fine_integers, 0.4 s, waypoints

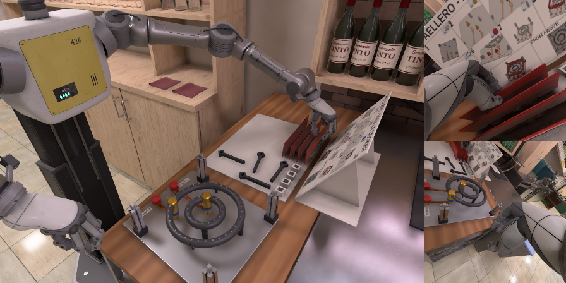R 487 -321 221, 0 0 -100, 85 53 0, 32, tips 15 27 134, 26 76 135, 7 75 135, -11 43 71. L 807 507 79, 0 0 -100, -99 12 0, 14, tips 16 -36 134, 25 -66 135, 7 -66 135, -11 -43 71. Base. Camera 895 -445 676, -43 69 -58, 86 50 -5
48701,-32139,22080,15200,27437,-7,3241,1462,2663,13422,2564,7560,13532,675,7489,13548,-1070,4348,7136,80719,50672,7860,20876,-23461,30,1359,1612,-3587,13426,2522,-6575,13504,690,-6557,13493,-1058,-4328,7123,0,0,0

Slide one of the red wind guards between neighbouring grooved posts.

48681,-32133,22087,15203,27439,-1,3291,1450,2607,13417,2564,7617,13562,676,7560,13576,-1095,4368,7141,80752,50601,7478,20879,-23468,25,1389,1624,-3562,13431,2523,-6511,13489,689,-6574,13501,-1058,-4334,7142,-8,-6,2
